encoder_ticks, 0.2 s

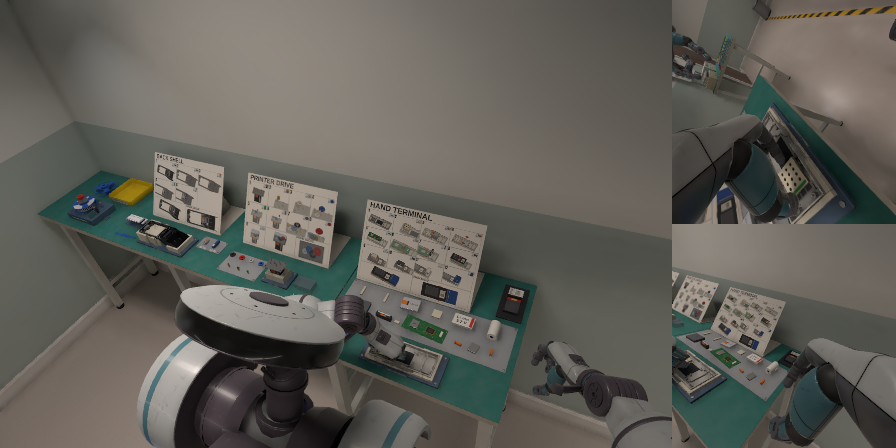R joints 72 95 -68 123 100 -23 7, 554 -376 175, 3 40 -92, 95 26 15, 32, tips 21 22 153, 22 94 154, 9 55 92. L joints 60 41 -60 127 41 -73 -32, 560 42 42, 47 21 -86, 1 97 24, 32, tips 21 -22 153, 22 -94 155, 9 -54 93. Torso joints 475. Base. Camera -170 -356 1259, 63 44 -64, 47 -87 -13
2865,3132,1274,3448,3180,1787,2132,32,21,22,153,22,94,154,9,55,92,2733,2517,1370,3492,2518,1223,1680,32,21,-22,153,22,-94,155,9,-54,93,475,0,0,2048

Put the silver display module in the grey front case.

2865,3132,1274,3449,3179,1787,2133,31,21,21,153,21,94,154,9,55,93,2733,2522,1374,3492,2524,1223,1680,32,21,-23,153,22,-94,155,9,-54,93,475,0,0,2048
